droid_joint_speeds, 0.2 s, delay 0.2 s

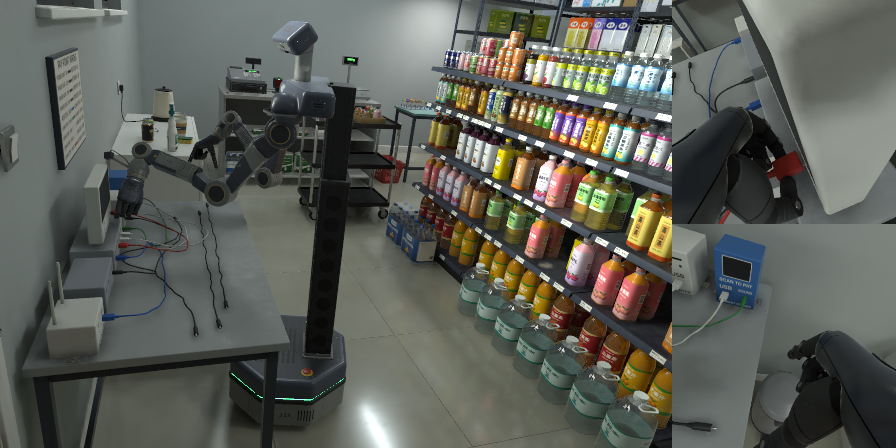R joints 20 17 13 113 31 -103 -12, 441 -271 158, 0 34 -94, 100 1 0, 72, tips 15 -12 123, 15 106 124, 6 44 74, -10 40 66, -21 40 59. L joints -4 44 -11 60 -34 -102 117, 611 253 102, 35 8 -93, 26 -97 2, 8, tips 17 -27 107, 19 -57 108, 6 -43 73, -10 -41 65, -21 -39 59. Torso joints 614. Base. Camera 8 1782 752, -8 -93 -37, -99 4 10

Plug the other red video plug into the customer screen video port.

[0.00, 0.00, 0.00, 0.00, 0.00, 0.00, 0.00, 0.25, 0.000, 0.000, 0.000, 0.000, 0.000, 0.000, 0.000, 0.000, 0.000, 0.000, 0.000, 0.000, 0.000, 0.000, 0.000, 0.00, 0.00, 0.00, 0.00, 0.00, 0.00, 0.00, 1.00, 0.000, 0.000, 0.000, 0.000, 0.000, 0.000, 0.000, 0.000, -0.014, 0.000, 0.000, -0.006, 0.002, 0.000, -0.006, 0.000, 0.000, 0.000, 0.00]
